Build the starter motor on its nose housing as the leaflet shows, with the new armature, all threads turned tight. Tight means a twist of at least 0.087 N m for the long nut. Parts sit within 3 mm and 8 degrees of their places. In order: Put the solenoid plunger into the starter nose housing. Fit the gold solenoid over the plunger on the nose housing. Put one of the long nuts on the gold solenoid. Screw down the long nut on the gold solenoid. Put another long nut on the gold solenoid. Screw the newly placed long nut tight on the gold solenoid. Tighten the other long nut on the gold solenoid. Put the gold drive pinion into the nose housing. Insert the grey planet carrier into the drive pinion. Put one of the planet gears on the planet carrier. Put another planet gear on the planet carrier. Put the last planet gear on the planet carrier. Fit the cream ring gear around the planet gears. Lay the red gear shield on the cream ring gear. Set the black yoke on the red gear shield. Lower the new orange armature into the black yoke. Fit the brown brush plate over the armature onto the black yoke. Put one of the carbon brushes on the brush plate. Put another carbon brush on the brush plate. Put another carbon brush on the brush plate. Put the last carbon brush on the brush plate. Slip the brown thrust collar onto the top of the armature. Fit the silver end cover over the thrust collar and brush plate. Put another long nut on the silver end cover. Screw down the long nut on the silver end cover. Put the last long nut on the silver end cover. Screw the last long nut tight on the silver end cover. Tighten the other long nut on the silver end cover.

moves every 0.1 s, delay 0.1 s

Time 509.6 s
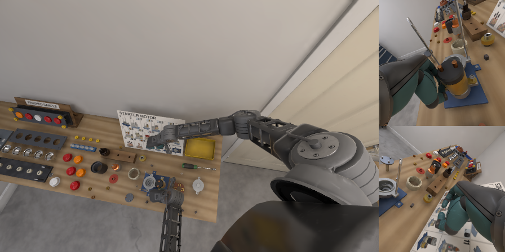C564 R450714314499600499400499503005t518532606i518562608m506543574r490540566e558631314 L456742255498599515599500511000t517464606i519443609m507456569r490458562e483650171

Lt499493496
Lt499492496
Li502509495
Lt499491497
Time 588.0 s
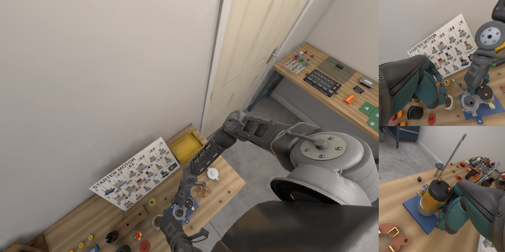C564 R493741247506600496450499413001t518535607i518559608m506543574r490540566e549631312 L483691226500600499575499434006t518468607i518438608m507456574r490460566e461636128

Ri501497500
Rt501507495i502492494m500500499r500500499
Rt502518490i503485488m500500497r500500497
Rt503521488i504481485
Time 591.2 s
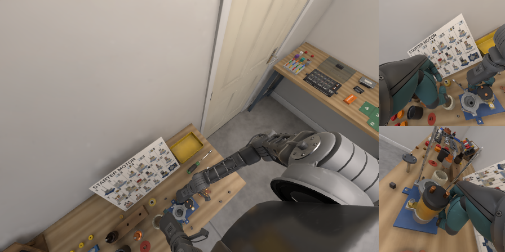C564 R493741247503600493408500461000t517536606i519557608m506545562r490543555e581642292 L483691226500600499575499434006t518468607i518438608m507456574r490460566e461636128

R501501501500501500500
hold
hold
Rt503516491i504482487
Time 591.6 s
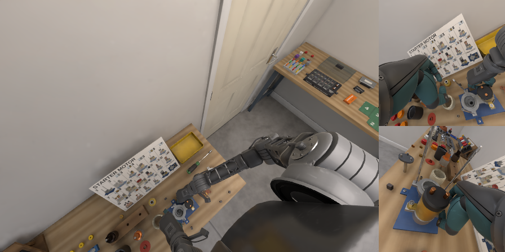C564 R493741247502600493408499462000t517536606i519557608m506545562r490543555e581642292 L483691226500600499575499434006t518468607i518438608m507456574r490460566e461636128

Rt501506497i501493496
Rt500499500i500501500
Rt500497500i500503500
Rt500495501i500504500
Rt500497500
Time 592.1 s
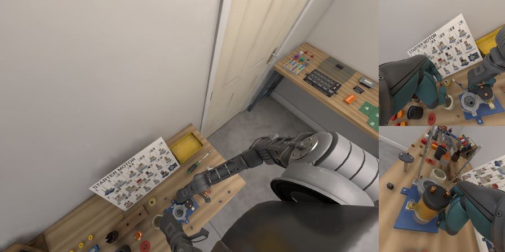C564 R493741248503600493408500462005t516533606i518560609m506545562r490543555e581642292 L483691226500600499575499434006t518468607i518438608m507456574r490460566e461636128

hold
Rt501501500i500502500m500499504r500499504
Rm500498507r500499505
Ri500501499m500498507r500499506
Rm500500506r500499505
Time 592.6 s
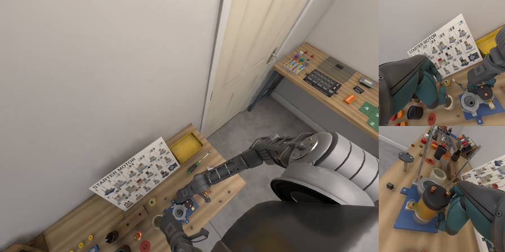C564 R493741248503600493407500462006t517532606i518562608m506543568r490542560e581642292 L483691226500600499575499434006t518468607i518438608m507456574r490460566e461636128

Rm500500505r500499505
hold
R500500499500499500500m500500502
R500499499500494500500
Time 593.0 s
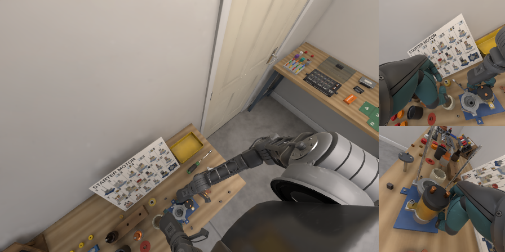C564 R493741247502600493408500462005t517532606i518562608m506543574r490541565e581642292 L483691226500600499575499434006t518468607i518438608m507456574r490460566e461636128

R499499500500489500500
R499500501500487500500
R500500500500487500500
R501500500500491500500
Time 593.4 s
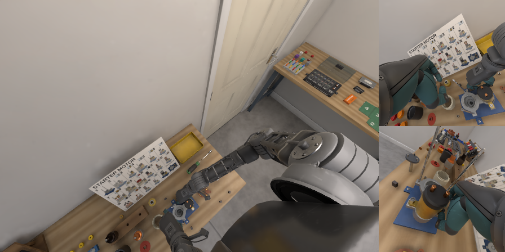C564 R493741247503600494414499449005t517532606i518563608m506543574r490541565e573640300 L483691226500600499575500434006t518468607i518438608m507456574r490460566e461636128

hold
hold
hold
R499500500500497500500
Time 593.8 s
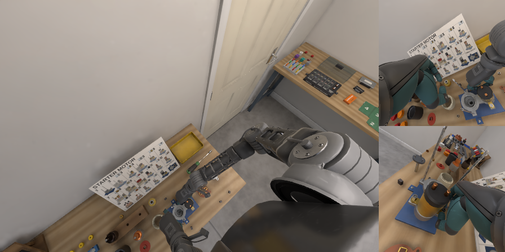C564 R493741247504600494417500444005t517532606i518563608m506543574r490541565e572639302 L483691226500600499575499434006t518468607i518438608m507456574r490460566e461636128

R499500500500494500500t500504500i500495500
R498500500500495500500
Ri500495500
R500500499t500497500i500495500
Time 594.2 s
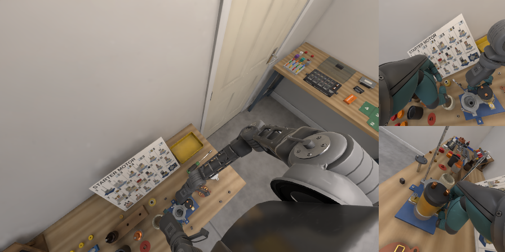C564 R493741247504600494421500439001t517535606i518558608m506543574r490541565e568638305 L483691226500600499575499434006t518468607i518438608m507456574r490460566e461636128

Rt500497500i500499500
Rt501508496i501493495m500500499r500500499
Rt502518490i503485489m500500497r500500497
Rt503523485i505480484
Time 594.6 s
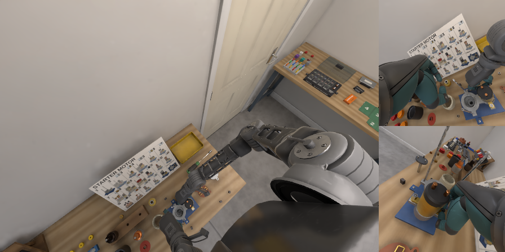C564 R493741247504600494421500439000t517535606i519556607m506543573r490541565e568638305 L483691226500600499575499434006t518468607i518438608m507456574r490460566e461636128

Rt503522486m500500497r500500497
Rt503523485i505478484m500500497r500500497
Rm500500497
Ri505478483m500500497r500500497
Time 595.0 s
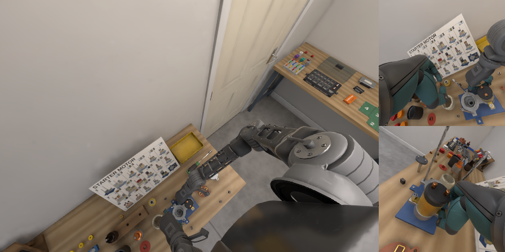C564 R493741247504600494421499439000t517536606i519557608m507543569r490541561e568638305 L483691226500600499575499434006t518468607i518438608m507456574r490460566e461636128

hold
R500500500500501500500m500500497r500501497
R500500499500507500500
R500500499500514500500m500500497
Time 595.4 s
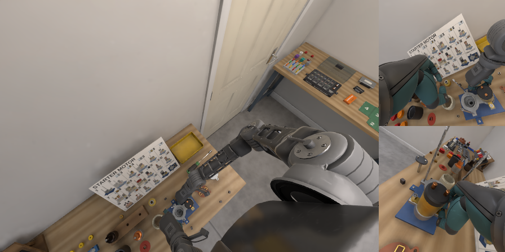C564 R493741247504600494420499440000t517536606i519556608m507543566r490541557e570639303 L483691226500600499575499434006t518468607i518438608m507456574r490460566e461636128

R500501499500518500500i505478482m500501498r500501499
R500501500500519500500
R500501500500519500500
R501501501500518500500
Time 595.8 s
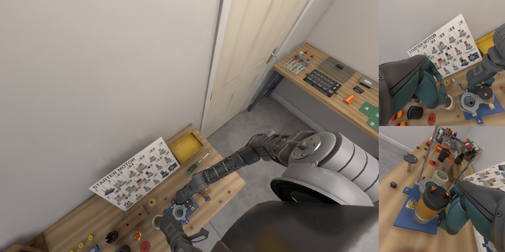C564 R493741247502600493408499461000t516536606i519556608m507544563r490543556e582643290 L483691226500600499575499434006t518468607i518438608m507456574r490460566e461636128

R501501501500512500500
hold
hold
hold
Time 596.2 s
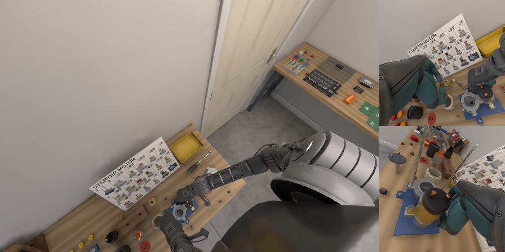C564 R493741247501600492403499474000t514536606i519557608m507544563r490543556e586644284 L483691226500600499575499434006t518468607i518438608m507456574r490460566e461636128

R500501501500509499500
R500501501500515499500
R501501501501512500500
R501501502501505500500t508523484m500501499r500501500
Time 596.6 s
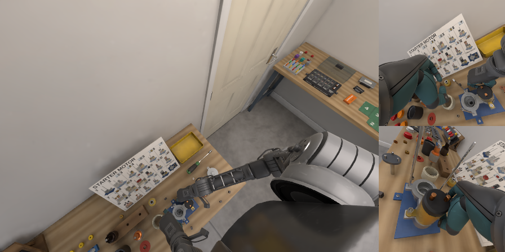C564 R493741247500600492401499486000t514536606i519557608m507544563r490543556e590645275 L483691226500600499575499434006t518468607i518438608m507456574r490460566e461636128

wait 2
Rt504513493i502487492
Rt499500500i500499500m500499501r500499500
Rt500498500i500502500
Rt500495500i499504500
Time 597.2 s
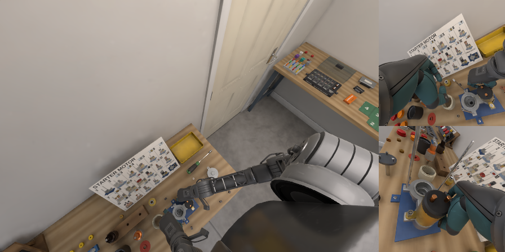C564 R493741247500600492401499488001t513535606i519557609m507545563r490543556e590645275 L483691226500600499575499434006t518468607i518438608m507456574r490460566e461636128

Ri499504500
Rt500498500
Rt501500500i500502500m500500502r500499502
Rt503501500i500501499m500500506r500499505
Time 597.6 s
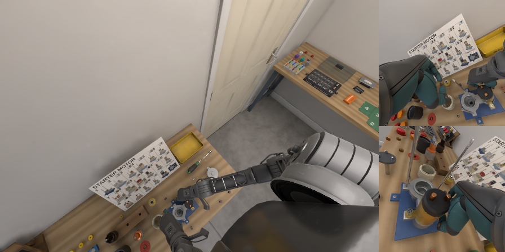C564 R493741248500600493401499489006t514532606i518561609m507544564r490542557e590645274 L483691226500600499575499434006t518468607i518438608m507456574r490460566e461636128

Rm500499507r500499505
Rt502500500m500499507r500499506
hold
Rt502500500
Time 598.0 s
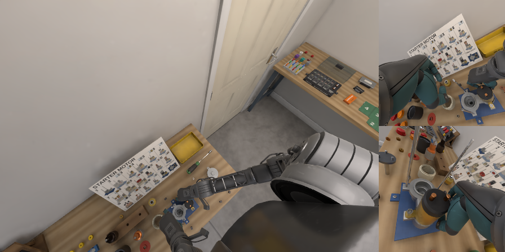C564 R493741248500600493401499489006t516532606i518562608m507543572r490541564e590645274 L483691226500600499575499434006t518468607i518438608m507456574r490460566e461636128

R500500499r500500501
hold
R500498499
R500490499
R500479499
R500469499
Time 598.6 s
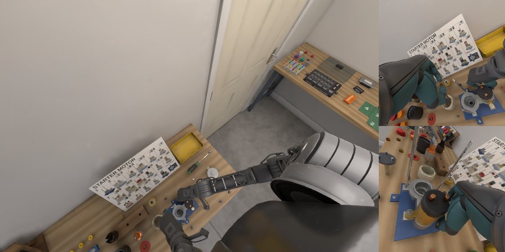C564 R493738248500600493401499488006t517532606i518562608m507543573r490541565e592644275 L483691226500600499575499434006t518468607i518438608m507456574r490460566e461636128

R500464499
R500465500
R500470500
R500482501m500500501r500500501
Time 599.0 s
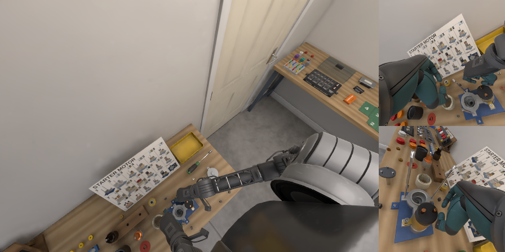C564 R493724248500600492401499488006t518532606i518562608m507543573r490541565e598641277 L483691226500600499575499434006t518468607i518438608m507456574r490460566e461636128

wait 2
R500500500
hold
Rt500497504i498504506
Rt500486514i497517515
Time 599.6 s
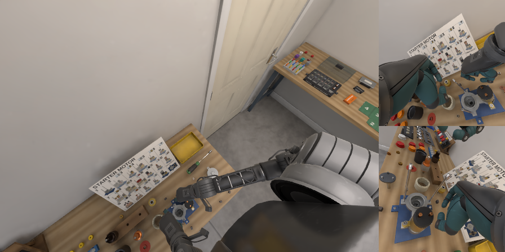C564 R493721248500600493401499488006t518532606i518562608m507543574r490541566e598641278 L483691226500600499575499434006t518468607i518438608m507456574r490460566e461636128

Rt501469518i497533516
Rt499465512i499533509
Rt498473502i500523500
Rt497485498
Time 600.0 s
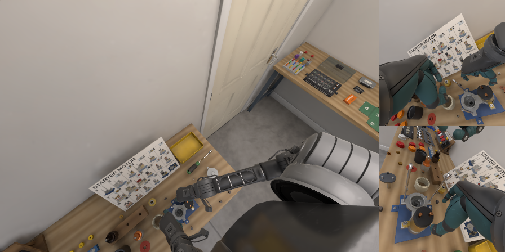C564 R493721248500600493401499488059t518497625i515599625m507543574r490541566e598641278 L483691226500600499575499434006t518468607i518438608m507456574r490460566e461636128

Ri500504499
hold
R500499500t499510501i500495501 L499499499
R500492500t500517502i500489502 L493495494
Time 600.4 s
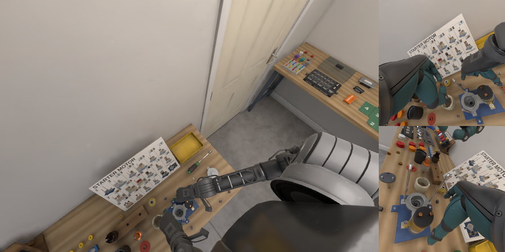C564 R493721248500600493401499488071t515488623i515605624m507543574r490541566e598641278 L483691226500600499575499434006t518468607i518438608m507456574r490460566e461636128

R499485500t500515501i500488501 L485492487
R497479499501498500500t500511500i500493499 L474498477
R492477499501495501500t500511499i500496498 L467506470
R482483497502491502500t500513500i500493499 L462511466
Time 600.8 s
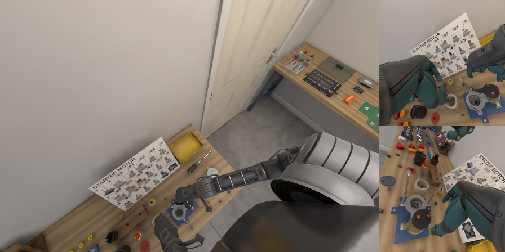C564 R493714248500600493401499486045t515507625i515590626m507543574r490541566e599640280 L475689219500600499575499434006t518468607i518438608m507456574r490460566e452627120

R474492496503489502500t500512500i500489500 L461511466e466456477
R469500495504488501500t500508500i500488500 L460511465
R468504495503488501500t500501500i500489500 L460512465
R468507495503488502500t500501500i500495500 L461512465
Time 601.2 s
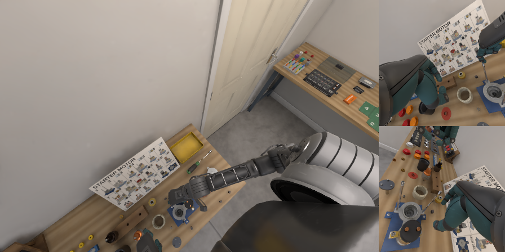C564 R482712246499600498404498471025t515520624i515577625m507543574r490541566e586644284 L459694205500600499575500434006t518468607i518438608m507456574r490460566e440609111

R468508495503488502500t500501500i500496500 L462512466
R469508495503488502500t501516497i502484497m500500498r500500498 L466510469
R469508496503489502500t501505499i501494499m500501500r500499500 L471509474
R469508496503489502500t500497500i500504500r500500501 L477507480
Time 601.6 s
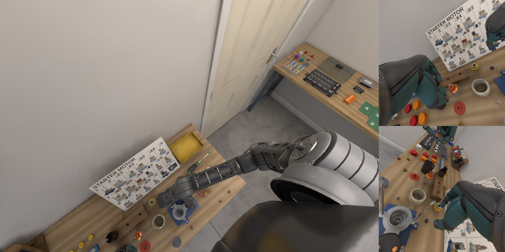C564 R468715244496600502411497455011t516528623i516565624m507543573r490541565e571646287 L443698191500600499575500434006t518468607i518438608m507456574r490460566e433594108

R469508496503488502500m500500502 L482505485
R469508496503488502500i499505501 L490503492
R470509496504488502500
R470511495504488502500
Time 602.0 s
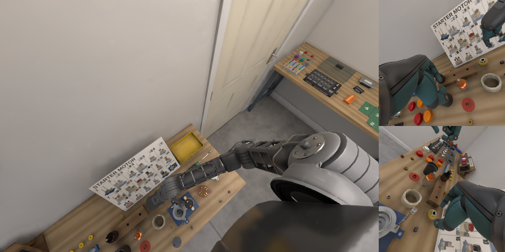C564 R455719242492600506420497440021t515522624i515573625m507543574r490540566e554645288 L437700186500600500575500434006t518468607i518438608m507456574r490460566e431590108

R472513496503488502500 L500500500
R479518497502489501500
R486521498502491501500
R493521499502495501500
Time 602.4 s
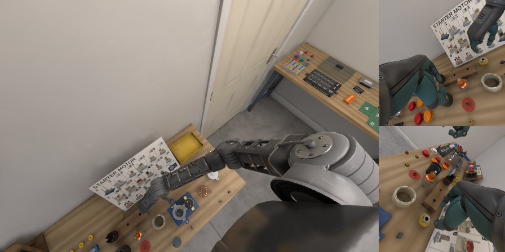C564 R445725241489599509431499428022t515521624i515573625m507543575r490541566e540643287 L437700186500600499575500434006t518468607i518438608m507456574r490460566e431590108

R498518499501498501500
R501516500
R501513500
R500508500
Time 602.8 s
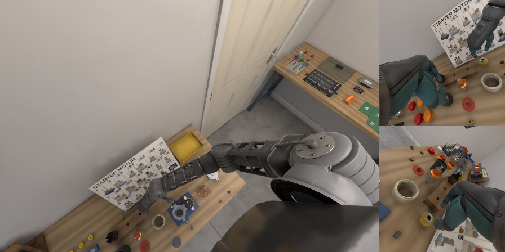C564 R443733241488599510433499426022t515521624i515573625m507543575r490541566e537642284 L437700186500600499575500434006t518468607i518438608m507456574r490460566e431590108

hold
hold
hold
R500510500500499500500
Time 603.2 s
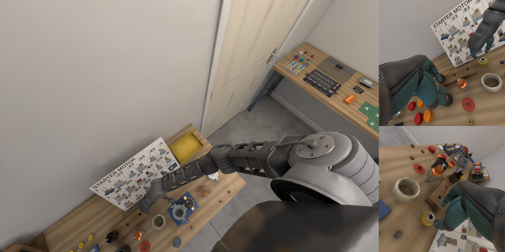C564 R443734241488599510433499426022t515521624i515573625m507543575r490541566e536642284 L437700186500600499575500434006t518468607i518438608m507456574r490460566e431590108

R500519500
R500521500
R500518500
R500515500e488497492
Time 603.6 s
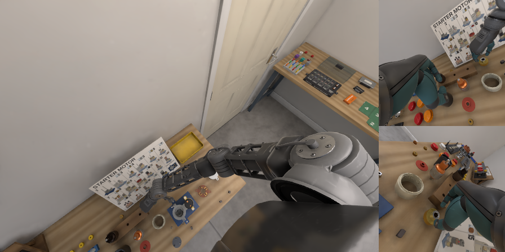C564 R443742241488599510434499425022t515521624i515573625m507543575r490541566e532642280 L437700186500600499575500434006t518468607i518438608m507456574r490460566e431590108

R500512500e488496495
R499507501
hold
hold
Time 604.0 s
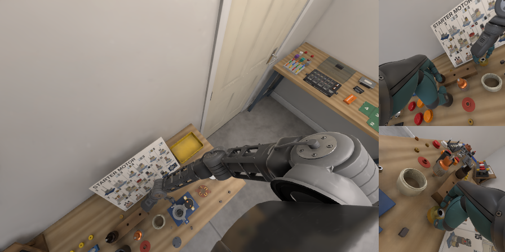C564 R443745241488599510434499425022t515521624i515573625m507543575r490541566e529641278 L437701186500600499575500434006t518468607i518438608m507456574r490460566e431590108

Rt500504500i500495500
hold
Rt500504501i500495500
Rt500503501i500495500
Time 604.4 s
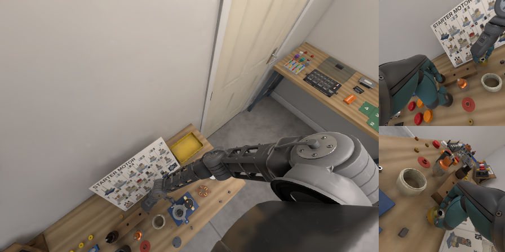C564 R443745241488599510434499425016t515525624i515568625m507543575r490541566e529641278 L437701186500600499575500434006t518468607i518438608m507456574r490460566e431590108

Rt500504500i500495500
Rt500506500i500495500
Rt500506500i501495500
Rt500501500i500498500
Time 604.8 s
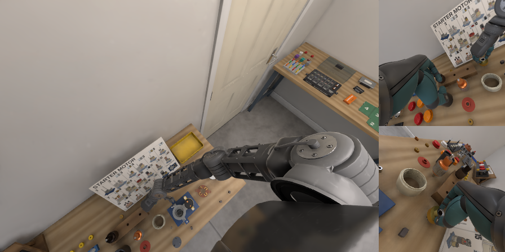C564 R443745241488599510434499425010t515528625i516563626m507543575r490541566e529641278 L437701186500600499575500434006t518468607i518438608m507456574r490460566e431590108

Rt500508497i501492497m500500499r500500499
Rt500509497m500500497r500500498
Rt501512497i502489497r500500497
Rt501512497i502488497m500500497r500500497
Rt501513497i502487497m500500497r500500497
Rt501515496i502486496r500501498
